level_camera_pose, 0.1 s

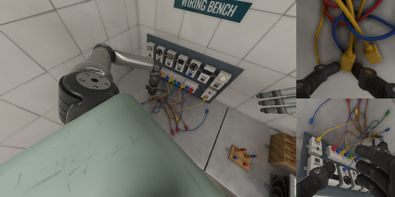R 391 274 161, -25 89 37, -96 -18 -20, 27, tips 0 -23 145, 23 21 146, 0 21 146, -23 21 146. L 26 696 467, -7 100 6, -27 4 -96, 13, tips 0 17 145, 23 -103 129, 0 -15 148, -23 -103 129. Base. Camera 1572, 0 84 54, 100 0 0
R598569290475589537404482480027t500500500i500500500m500500500r500500500 L507674367493600506473504404013t500500500i500500500m500500500r500500500 B500500500

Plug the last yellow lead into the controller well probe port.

L506674367493600506473504404000t500475486i500505504m500537475r500505504
